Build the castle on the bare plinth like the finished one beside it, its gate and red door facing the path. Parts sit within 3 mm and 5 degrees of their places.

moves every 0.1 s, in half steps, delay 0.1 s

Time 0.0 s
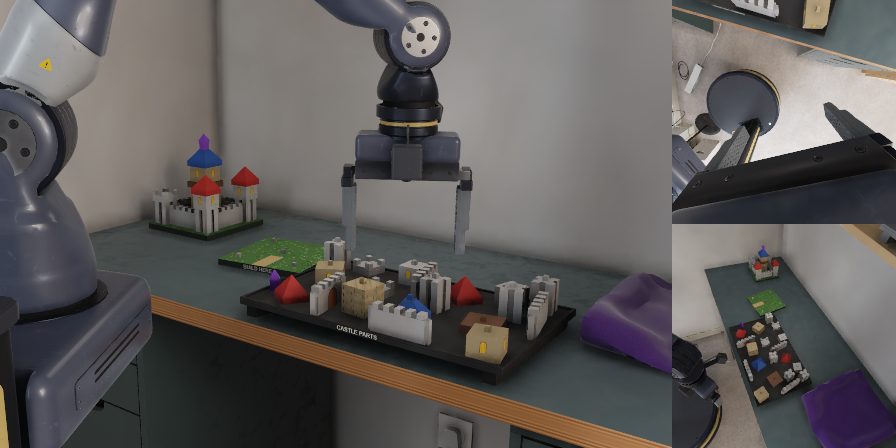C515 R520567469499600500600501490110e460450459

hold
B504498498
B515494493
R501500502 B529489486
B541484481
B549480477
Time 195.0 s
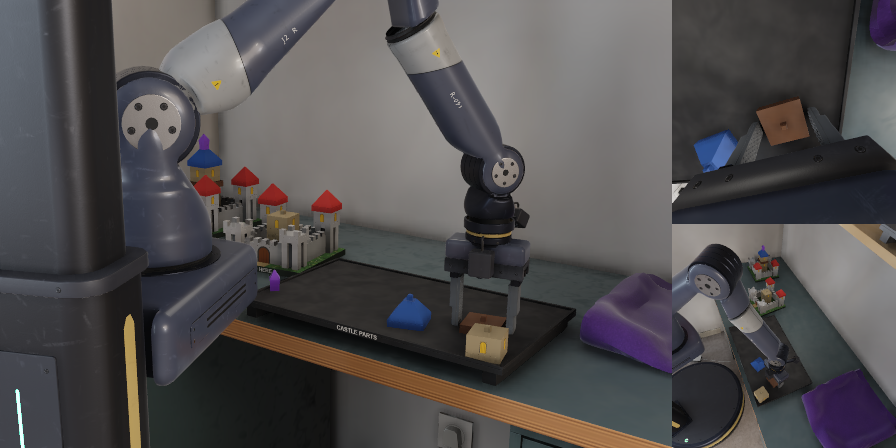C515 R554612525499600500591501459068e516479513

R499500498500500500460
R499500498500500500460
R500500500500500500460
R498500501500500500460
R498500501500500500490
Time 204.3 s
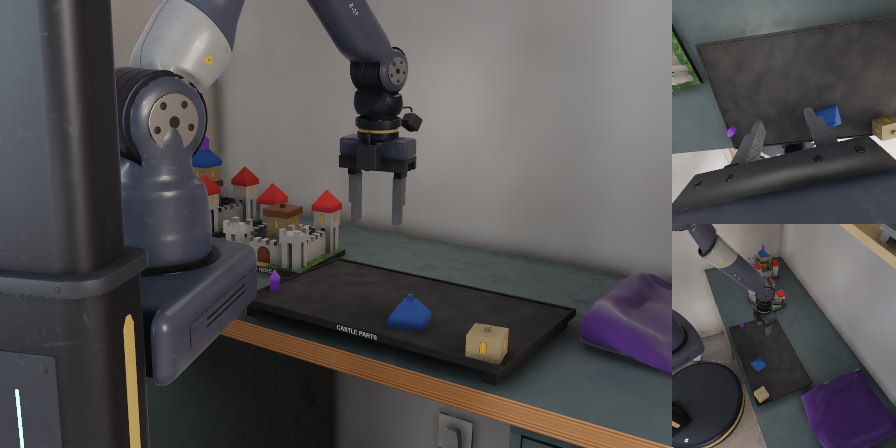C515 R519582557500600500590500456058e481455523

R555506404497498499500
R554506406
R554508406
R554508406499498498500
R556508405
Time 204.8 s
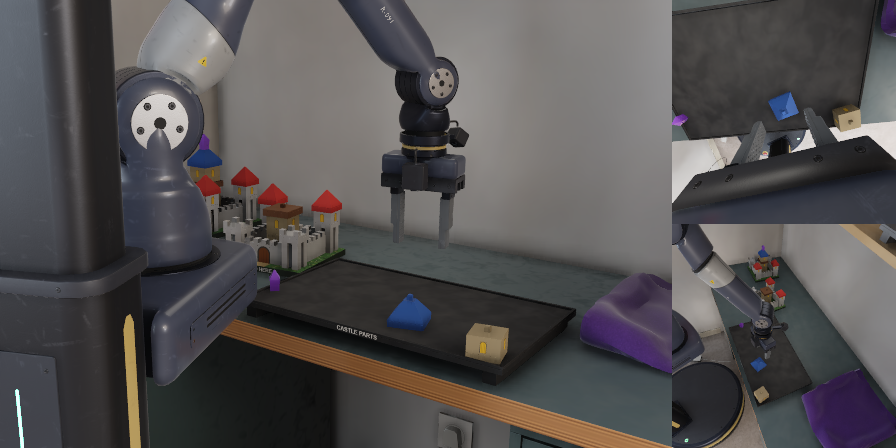C515 R533584532499600500590501457058e490456511

R554508406500498500500
R552518410
R550532417
R537544433
R522546458499498498500
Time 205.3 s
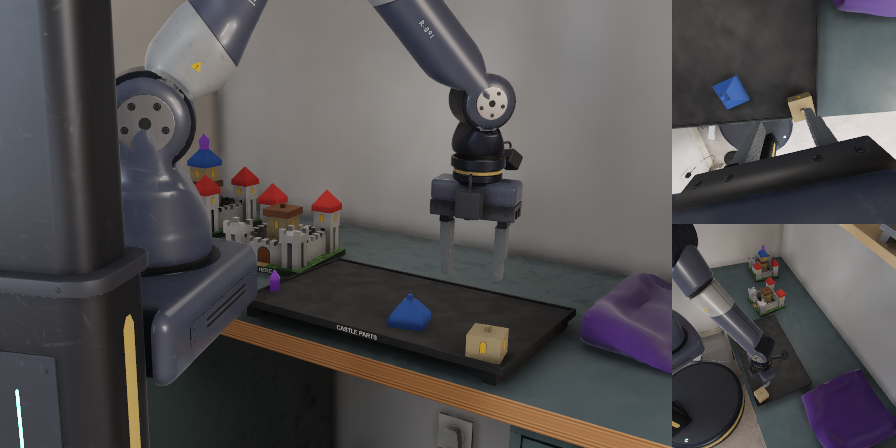C515 R548589508499600501591501459058e501460499

R512544479
R506540491
R503528498
R500512500
hold
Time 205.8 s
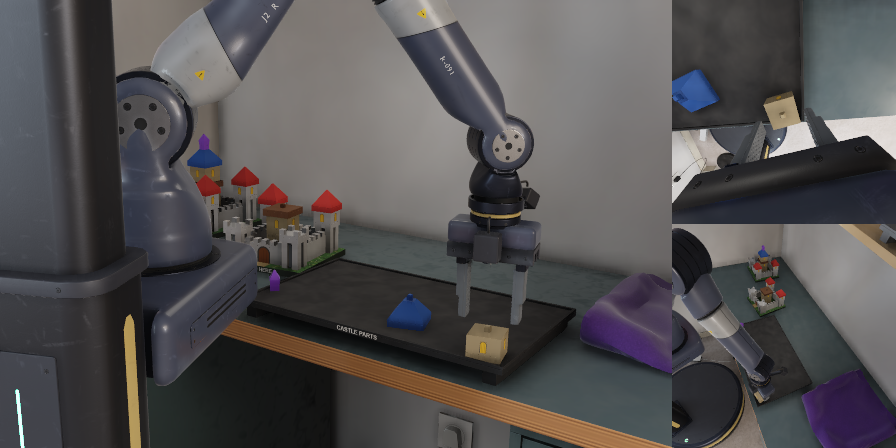C515 R552600501499600501591501460058e509468497

hold
hold
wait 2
R498500504
hold
hold
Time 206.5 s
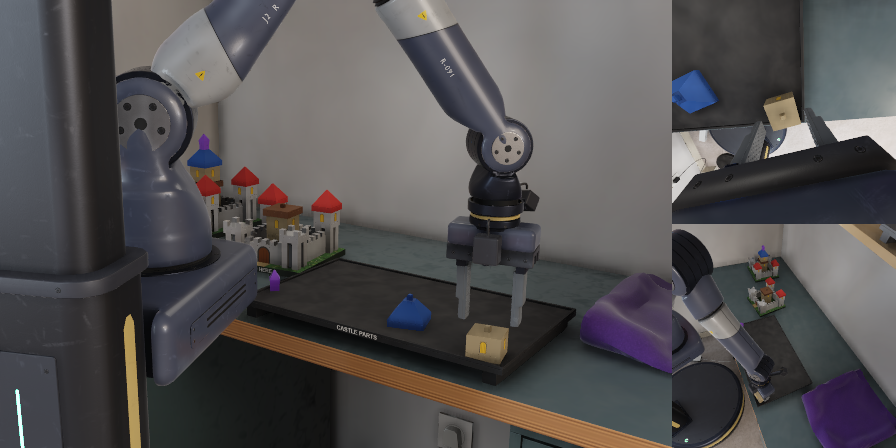C515 R551600502500600500591500460058e510468497

hold
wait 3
R500510500
R500522500
R498528501
R497528499
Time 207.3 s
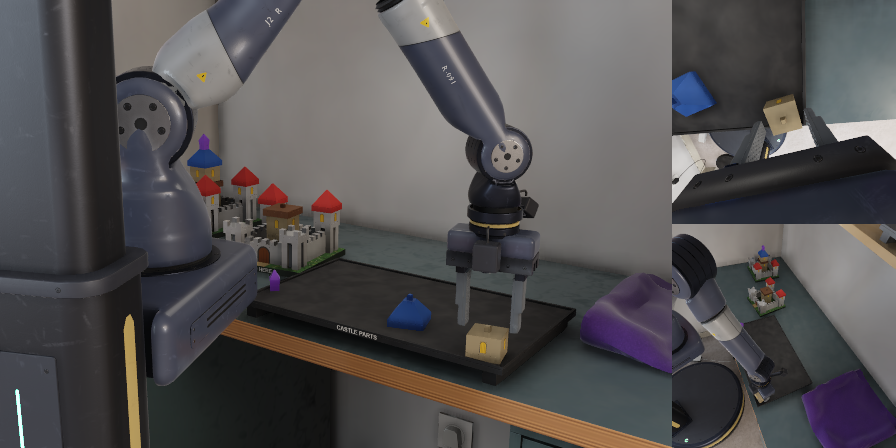C515 R551604502500600500591500460058e511470497

R500524500
R499520498
R497510499
hold
hold
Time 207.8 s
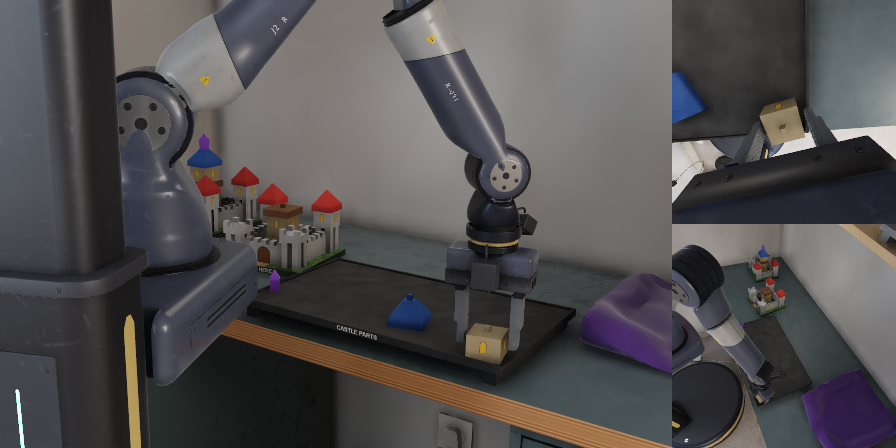C515 R551609502500600500591500460058e515474498

R498500501500500500460
R500500500500500500460
R500500500500500500460
R500500500500500500460
R498500501500500500490
R498500501500500500490
R497500499500500500490
hold
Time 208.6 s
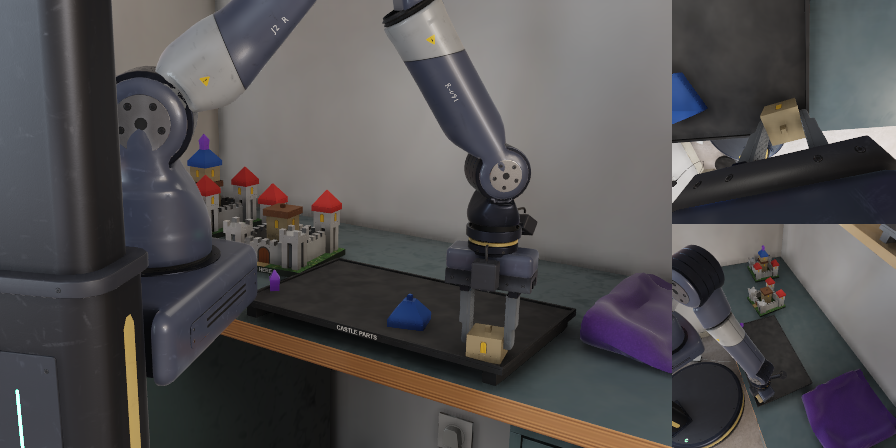C515 R551609502500600500591500460045e515474498

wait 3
R500488500
R498474501
R497452502
R494436509
R487430524
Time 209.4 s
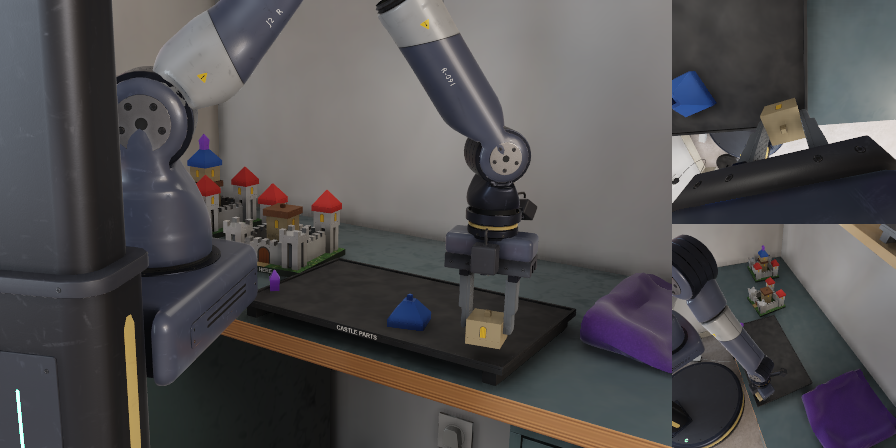C515 R551602502500600500591500460045e511470498

R476434539
R463446559498502501500
R454458578
R448474587500502500500
R447484588
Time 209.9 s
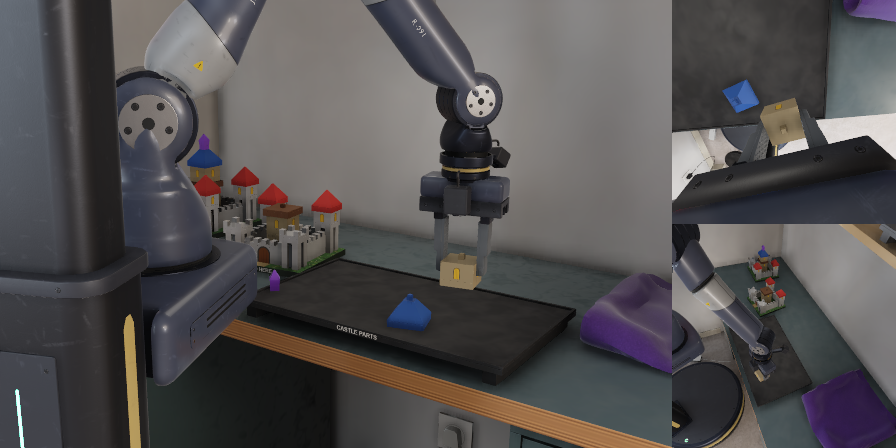C515 R542587517500600499591500459045e498459504

R448490590
R448490590503502501500
R446490591
R448490590
R448488590500502500500
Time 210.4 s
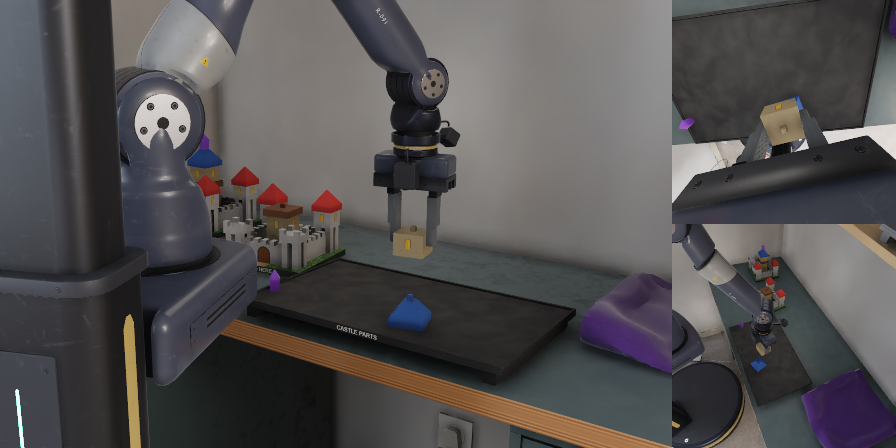C515 R528584541500600500590500457045e488456515

R448488590
R448488590
R447490588501502502500
R447490588
R448490590
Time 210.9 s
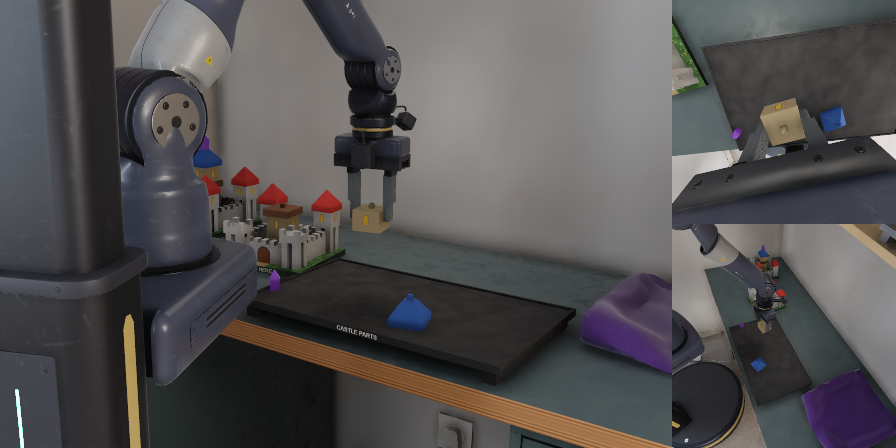C515 R514582565500600499590499456045e479456526

R448488590
R448488587501502502500
R448488590
R449488589503502501500
R448488587
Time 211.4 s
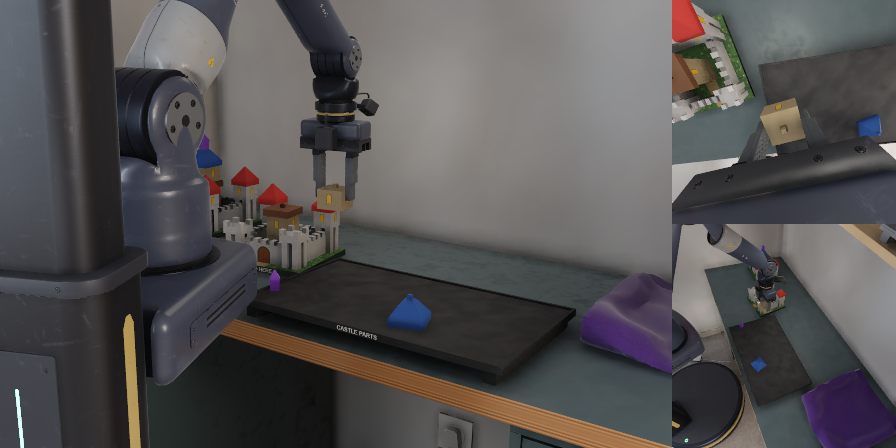C515 R500579590500600499589500455045e472459537

R447488588500502500500
R447490588500502500500
R448490587
R450492586
R450498583501502502500
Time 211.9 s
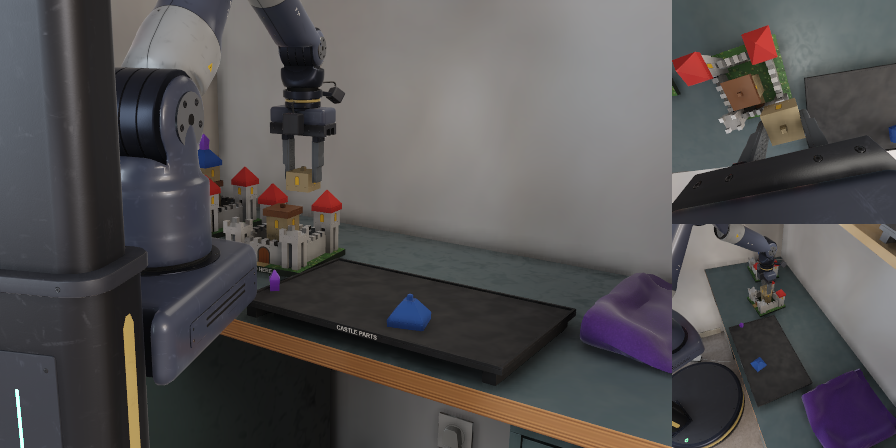C515 R485576614500600499589499453045e465465549

R457510571
R467520554
R481522533
R490520514502500499500
R498516504
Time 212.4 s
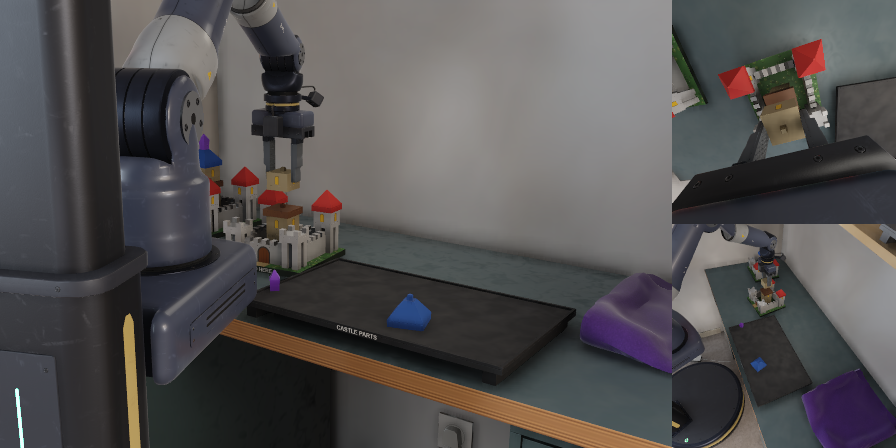C515 R476581629500600499588500453045e461475560

R500514500
hold
hold
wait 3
R502498496
hold
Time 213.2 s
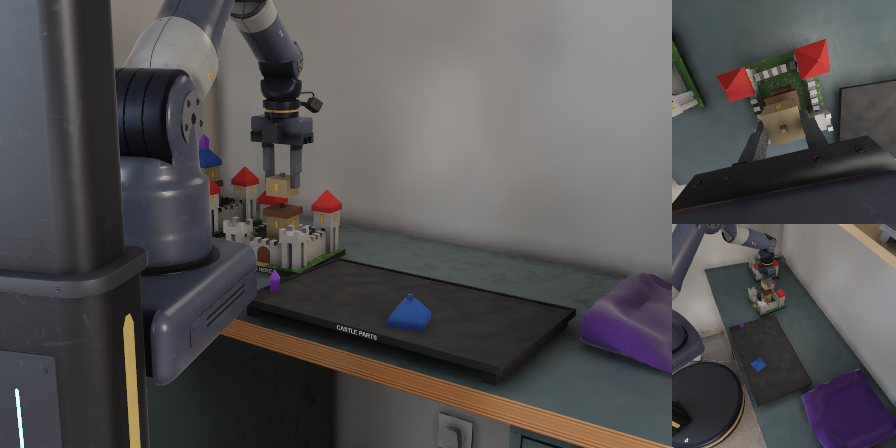C515 R476583630500600499588500453045e461477561

hold
hold
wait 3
R499510498
R498522497502500499500
R498524497
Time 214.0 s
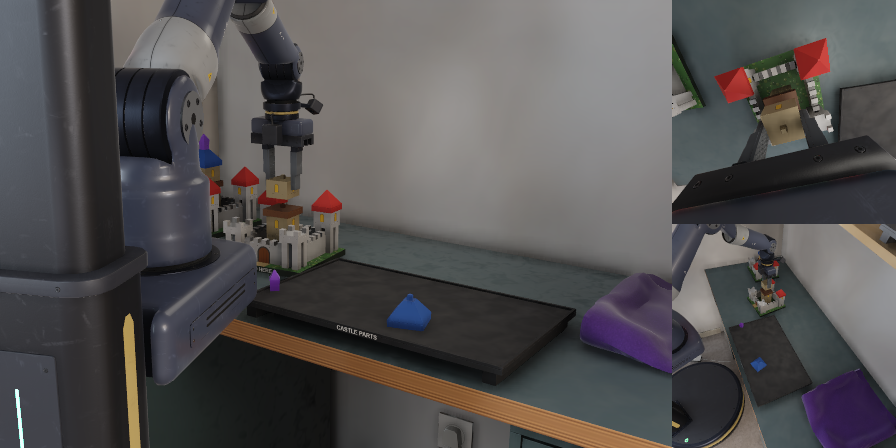C515 R476585629500600500588500453045e461477561

R501518497
R501514497
R501512497
hold
hold
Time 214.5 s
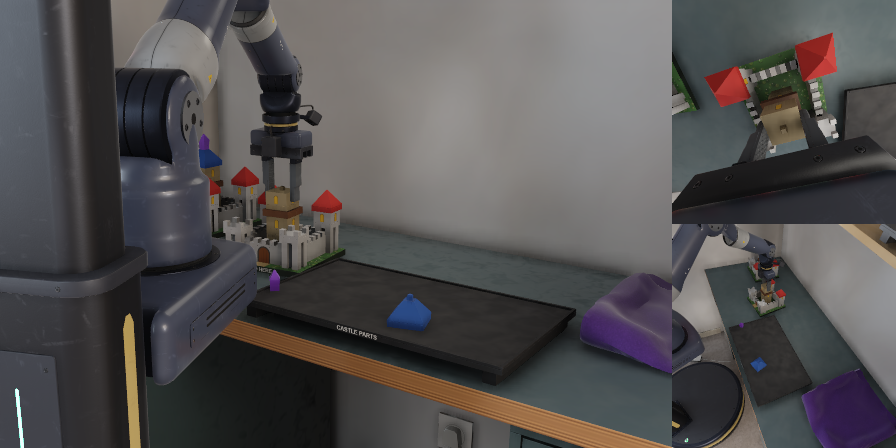C515 R476589629501600500588499453045e461479563

R502500499500500500510
hold
hold
hold
R499494498
R499482498
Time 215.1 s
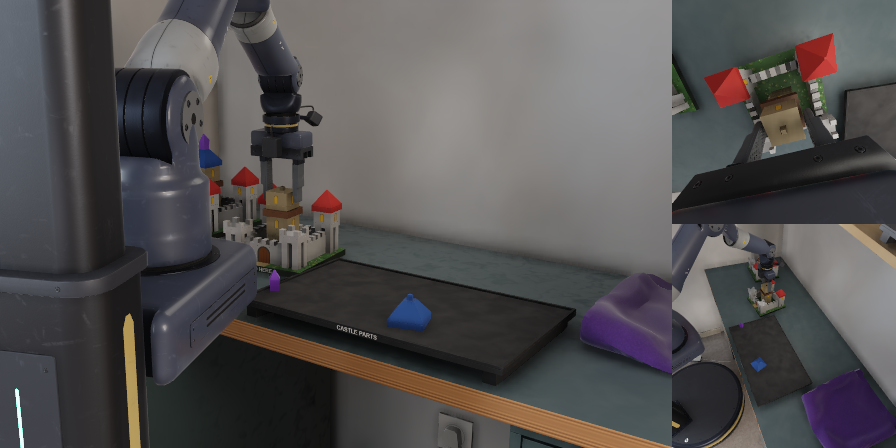C515 R476590629501600500588499453055e461480563

R501466497
R502446496
R503432493
R507430485
R513440474500500500511
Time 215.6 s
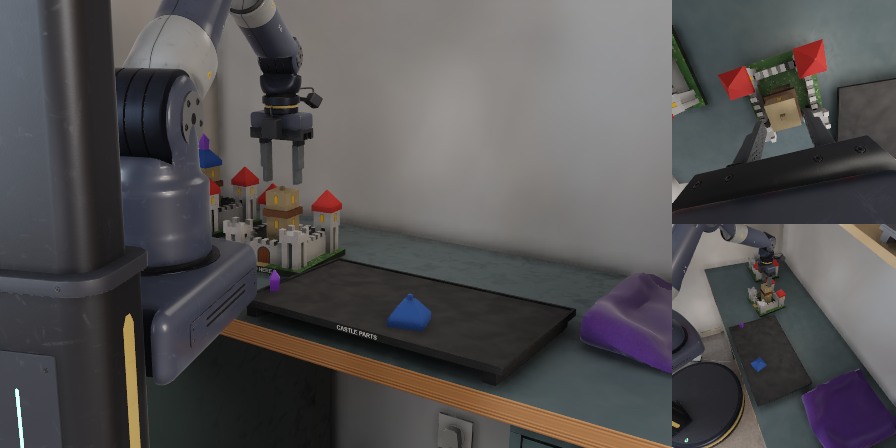C515 R476579629501600500588499453055e460474559

R522458458500498500500
R529472443
R538488428500496500500
R545502413500496500500
R547512407500496500500
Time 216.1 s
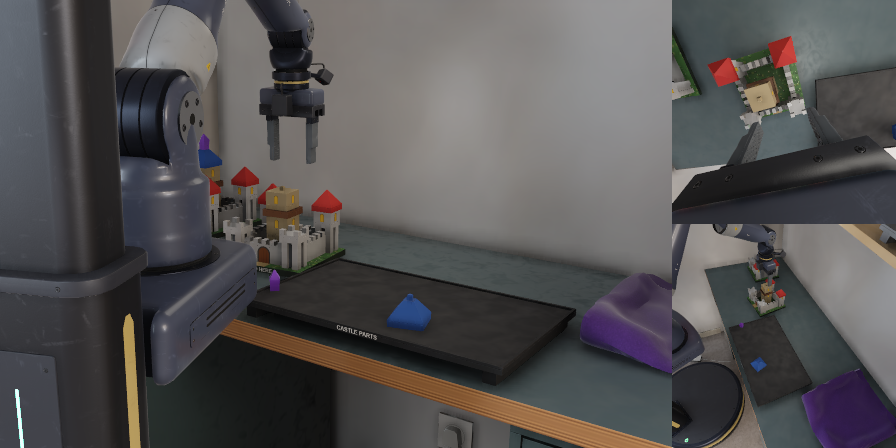C515 R483569617501600500589500454066e462464548

R547516407498496501500
R548518408498496501500
R548518408500496500500
R547518409500496500500
R547516409499494498500
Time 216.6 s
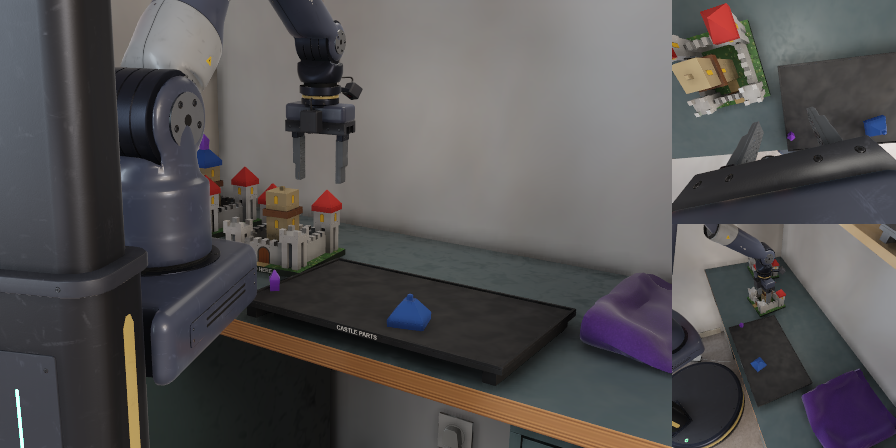C515 R496573592500600500591500458066e468457536

R547518409
R547518409500496500500
R547518409498496501500
R548516408499496498500
R547518409499496498500
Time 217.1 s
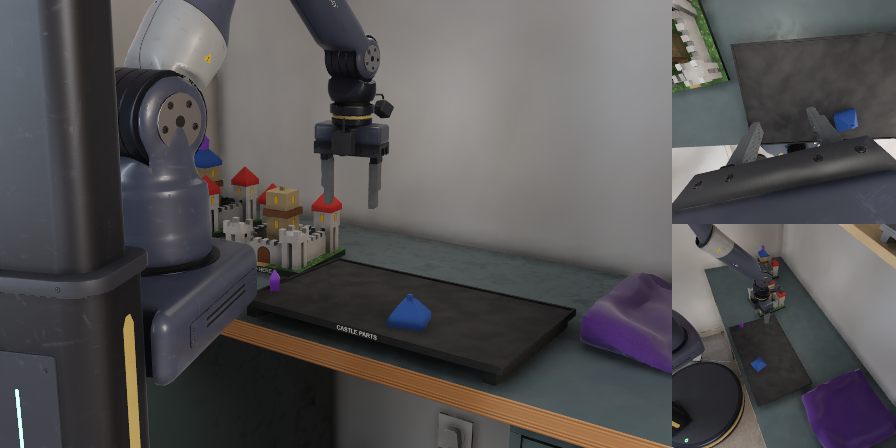C515 R508578568499600500592501462066e475454526

R548518408500496500500
R548520408498496501500
R545524410497496499500
R542536417499496498500
R540546424499496498500
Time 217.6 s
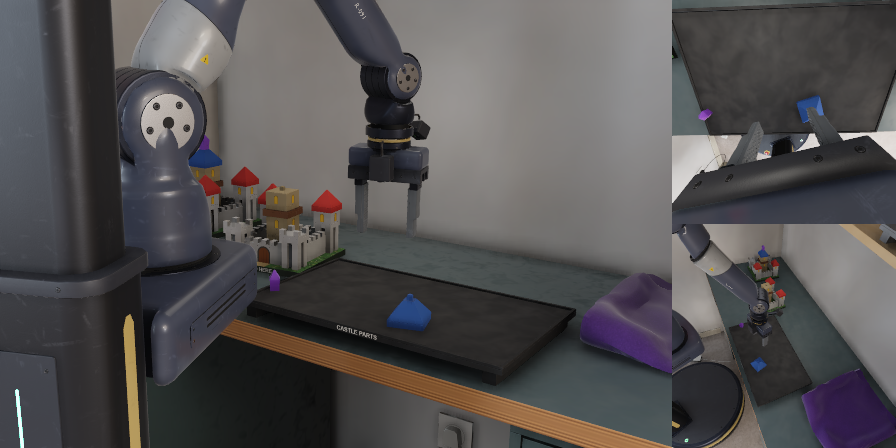C515 R521584543499600500594501465066e484454517

R529552443
R517550469
R509546484500498500500
R504538492
R501522497
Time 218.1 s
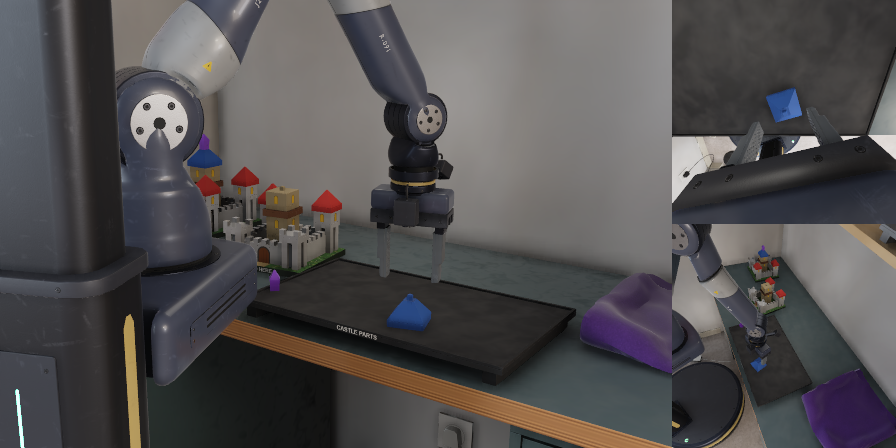C515 R528597531499600500595501468066e497461515

hold
hold
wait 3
R498500501
R497500502
hold
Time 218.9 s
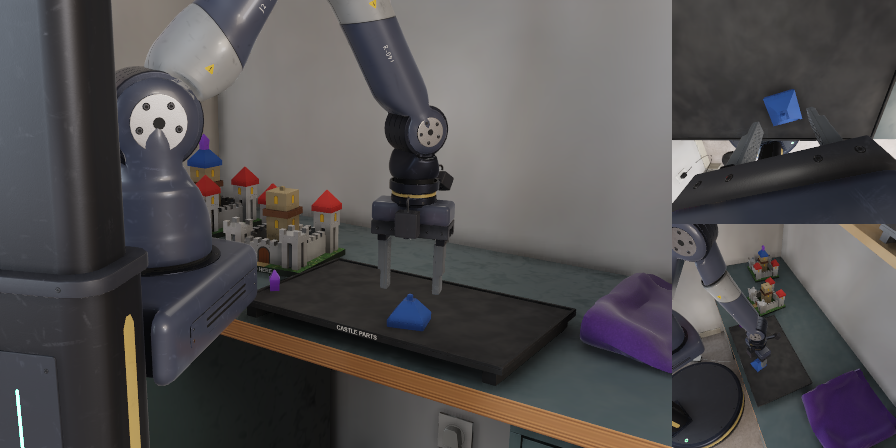C515 R528600530499600500595501468066e499463516

hold
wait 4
R500516500
R500534500
R500542500
R500540500499500498500
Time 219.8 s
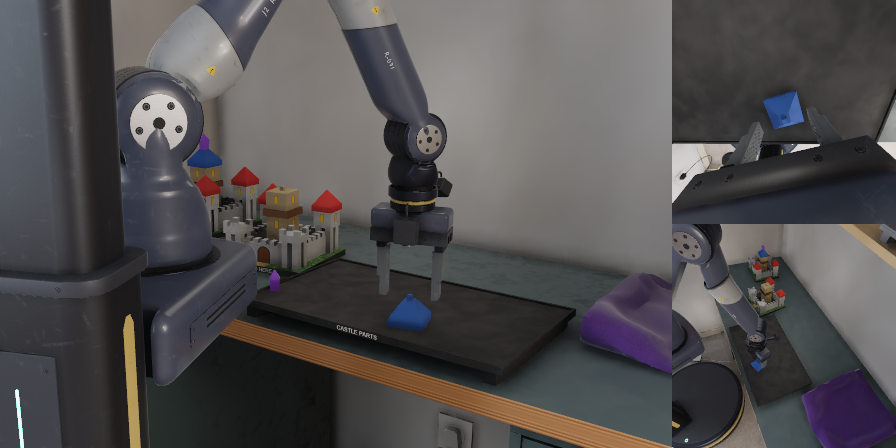C515 R528604531499600500595501468066e501466518

R500528500
R500516500
R499512498
R499514498
R500510500
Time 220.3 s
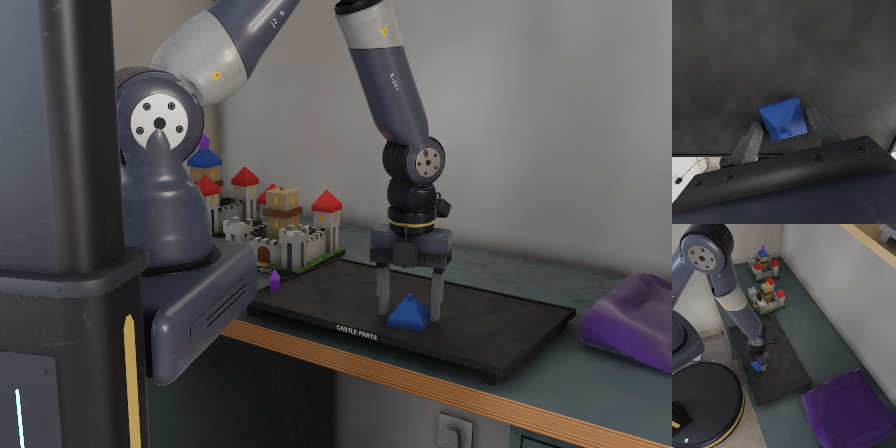C515 R528611531500600499595500468066e506471520

hold
hold
R499498498500500500460
R499500498500500500460
R499500498500500500460
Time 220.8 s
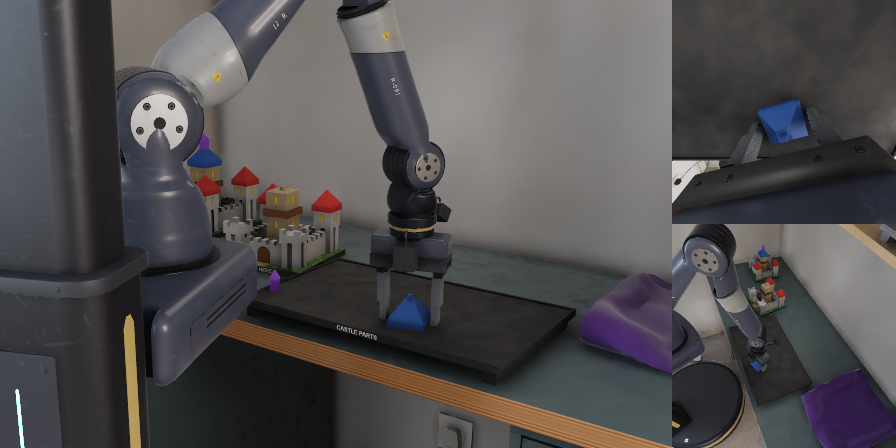C515 R528612531500600500595500468060e506472521

R500500500500500500460
R500500500500500500490
R500500500500500500490
R497500499500500500490
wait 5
R500488500
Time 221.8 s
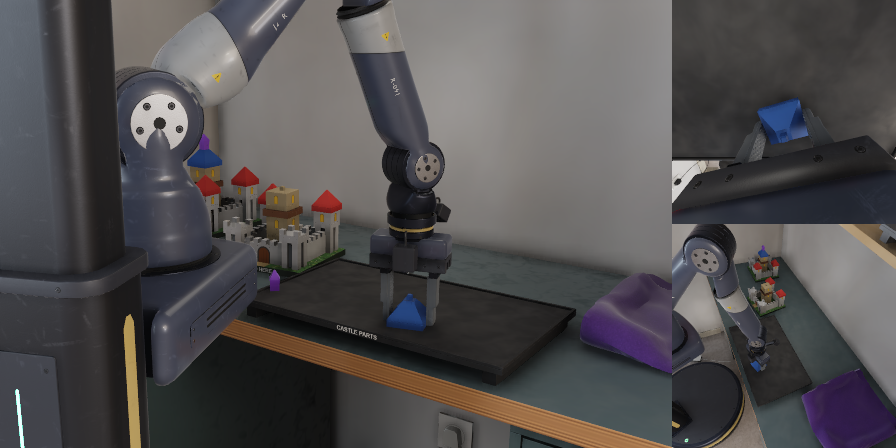C515 R528612531500600500595500468053e507472521

R500474500
R498452501
R496436508
R485424525500502500500
R475426544
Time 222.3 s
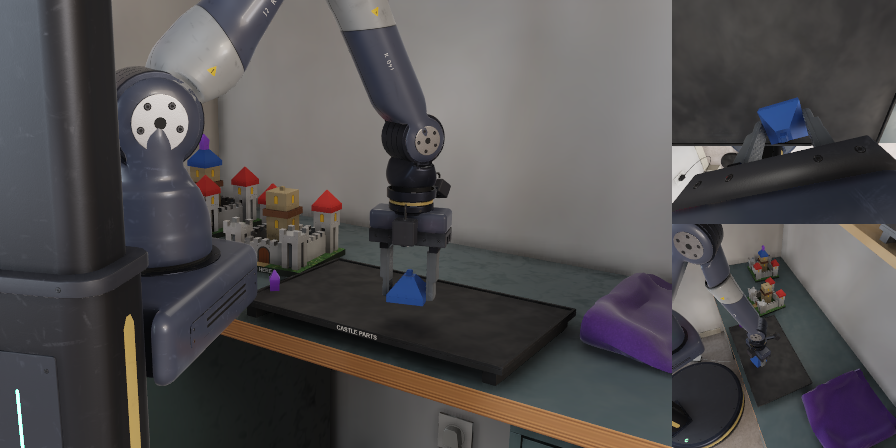C515 R527601532500600500595500468053e500465518

R464440564500502500500
R458454580501504502500
R454468588501506502500
R452478589
R453480591502504499500
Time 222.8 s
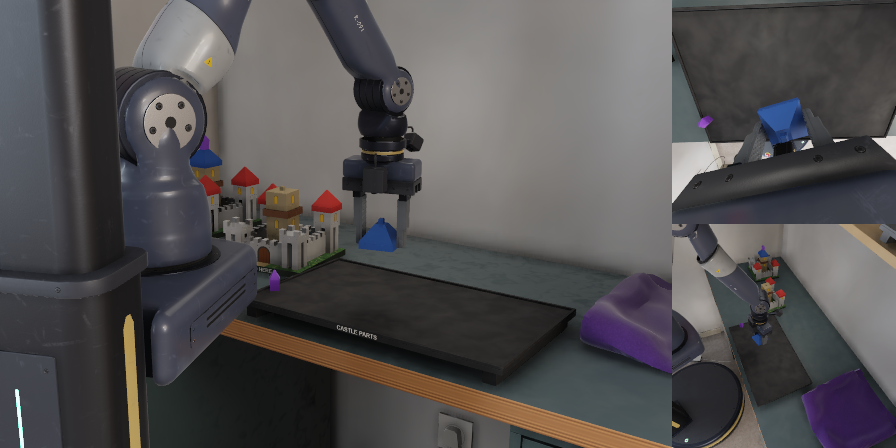C515 R517588551500600499593500464053e485457522

R452480592503504501500
R452482589501504502500
R452482592501504502500
R452480592500504500500
R452480589500506500500
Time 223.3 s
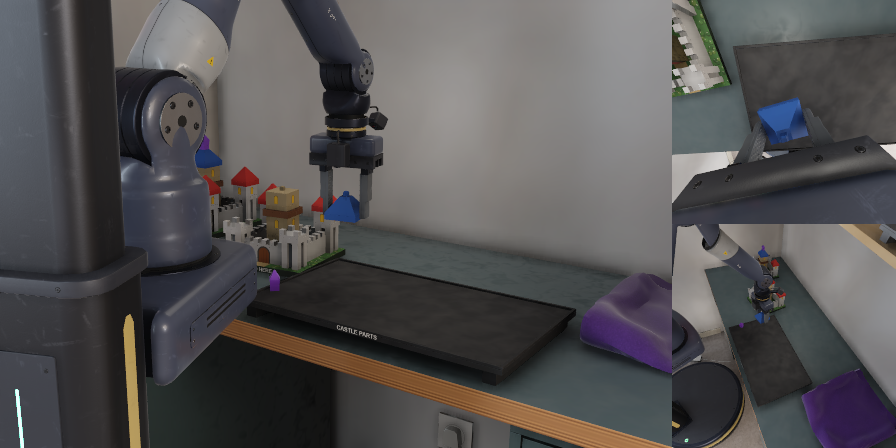C515 R504583576500600499592500461053e475457532

R453480591
R453480591503504501500
R452480589503504501500
R452480589501504502500
R453480591501504502500
